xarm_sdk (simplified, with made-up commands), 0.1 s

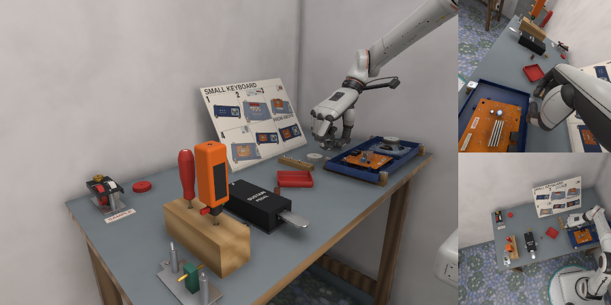R 541 3 66, -1 0 -100, 20 98 0, 6, tips 24 47 155, 25 86 157, 9 61 105, -14 57 93, -30 56 84. Camera 55 762 364, 77 -55 -33, -59 -80 -4
arm.set_servo_cartesian([540.9, 2.8, 66.1, 179.8, -0.4, 168.5])
arm.set_gripper_position(37)
arm.move_thumb(24.1, 46.7, 154.5)
arm.move_index(25.2, 86.4, 156.6)
arm.move_middle(9.2, 61.3, 105.0)
arm.move_ring(-14.1, 57.0, 93.5)
arm.move_little(-30.3, 55.6, 84.1)

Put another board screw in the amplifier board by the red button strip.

arm.set_servo_cartesian([577.0, 35.2, 60.1, 179.6, -0.3, 166.5])
arm.set_gripper_position(34)
arm.move_thumb(24.2, 46.8, 154.5)
arm.move_index(25.1, 85.9, 156.5)
arm.move_middle(9.1, 61.4, 105.2)
arm.move_ring(-14.1, 56.9, 93.6)
arm.move_little(-29.8, 55.6, 83.3)
